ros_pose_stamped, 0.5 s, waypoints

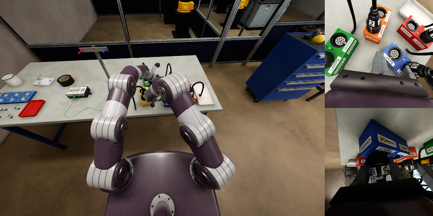R 551 -69 90, 53 -56 -64, 73 69 0, 54. L 666 -7 116, 38 -50 -78, -80 -60 0, 0. Camera 16 -1 695, 58 -1 -82, -2 -100 0
right_pose: {position: {x: 0.5507, y: -0.0691, z: 0.0897}, orientation: {x: 0.357, y: 0.831, z: -0.170, w: 0.391}}
right_gripper: {position: 0.0537}
left_pose: {position: {x: 0.6658, y: -0.0073, z: 0.1158}, orientation: {x: 0.844, y: -0.421, z: 0.297, w: 0.150}}
left_gripper: {position: 0.0000}

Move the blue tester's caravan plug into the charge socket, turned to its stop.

right_pose: {position: {x: 0.5348, y: -0.0753, z: 0.0878}, orientation: {x: 0.435, y: 0.794, z: -0.206, w: 0.373}}
right_gripper: {position: 0.0438}
left_pose: {position: {x: 0.6663, y: -0.0072, z: 0.1149}, orientation: {x: 0.844, y: -0.422, z: 0.297, w: 0.149}}
